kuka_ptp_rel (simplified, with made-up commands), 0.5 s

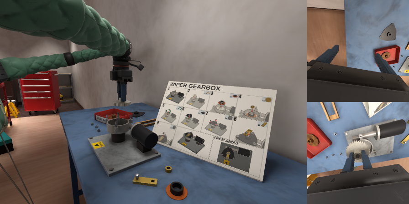R joints 118 56 -109 116 -75 87 -132, 681 -272 1054, 0 0 -100, 16 -99 0, 23. L joints 106 48 -91 95 102 -100 49, 808 275 1124, 0 0 -100, 0 -100 0, 110. Torso joints 583. Camera 518 -903 1183, 44 87 -22, 90 -44 3

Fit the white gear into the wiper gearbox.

R: PTP_REL {A1 -0.92, A2 3.35, A3 -0.58, A4 2.92, A5 -1.98, A6 -0.41, A7 -0.20}
R: GRIP(12.7)
L: PTP_REL {A1 -0.07, A2 -0.05, A3 -0.03, A4 -0.11, A5 -0.03, A6 0.04, A7 -0.07}
